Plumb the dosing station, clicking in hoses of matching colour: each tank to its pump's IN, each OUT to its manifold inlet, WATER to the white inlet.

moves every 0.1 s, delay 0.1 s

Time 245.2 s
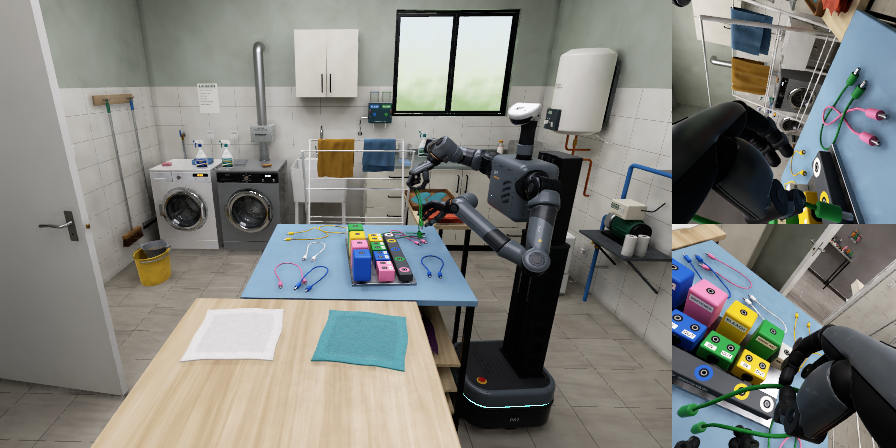C520 R587615672500600500400500509000t518546608i525560608m506545563r486543556e622581761 L599650669432572511511524404036t517480623i526427625m506427625r485426621e677656576

hold
hold
hold
hold
hold
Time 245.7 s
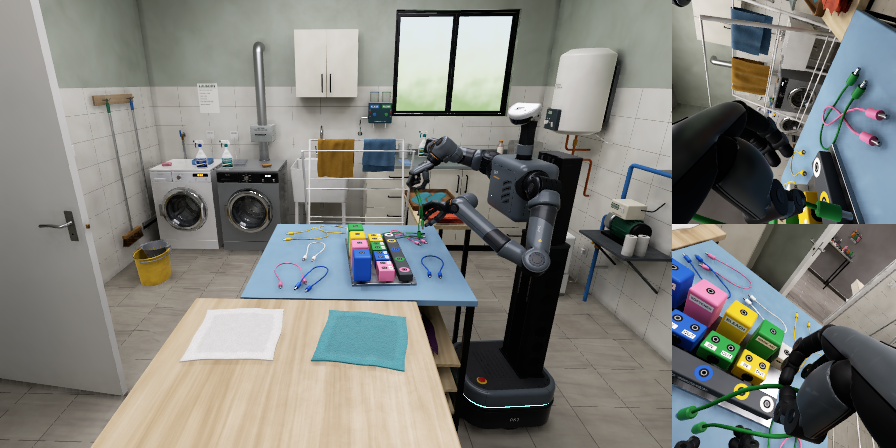C520 R587615672500600500400500509000t518546608i525560608m506545563r486543556e622581761 L599650669432572511511524404036t517480623i526427625m506427625r485426621e677656576

hold
hold
hold
hold
hold
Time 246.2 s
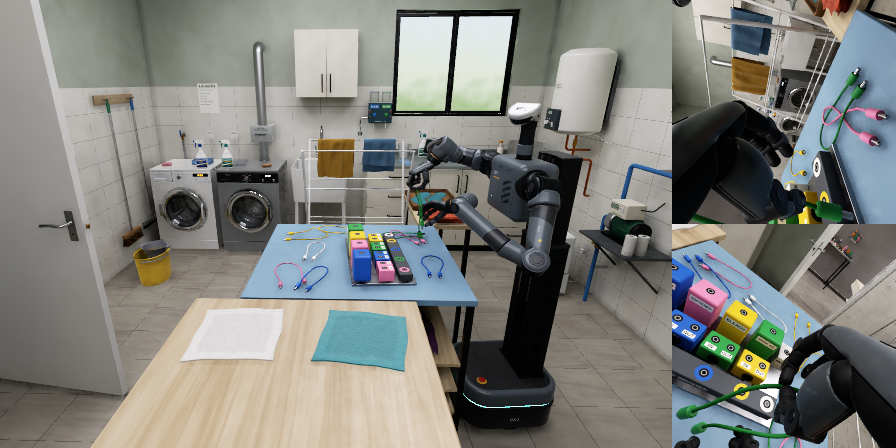C520 R587615672500600500400500509000t518546608i525560608m506545563r486543556e622581761 L599650669432572511511524404036t517480623i526427625m506427625r485426621e677656576

hold
hold
hold
hold
hold
